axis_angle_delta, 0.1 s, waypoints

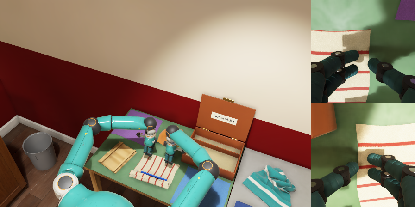R 586 -71 34, 0 0 -100, -100 0 0, 12, tips 0 -15 145, 12 14 147, -12 14 147. L 585 58 37, 0 -1 -100, 100 0 0, 12, tips 0 15 145, 12 -14 146, -12 -14 147. Base. Camera -341 -406 1336, 68 32 -66, 43 -90 0

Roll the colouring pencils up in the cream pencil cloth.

right position: 0.0 0.0 -0.3; rotation: -0.02 -0.11 0.99 0.5; gripper: 1.2; thumb: 0.0 -0.1 0.0; index: 0.0 0.0 0.0; middle: 0.0 0.0 0.0
left position: 0.0 0.0 -0.3; gripper: 1.2; thumb: 0.0 -0.1 0.0; index: 0.0 0.0 0.0; middle: 0.0 0.0 0.0
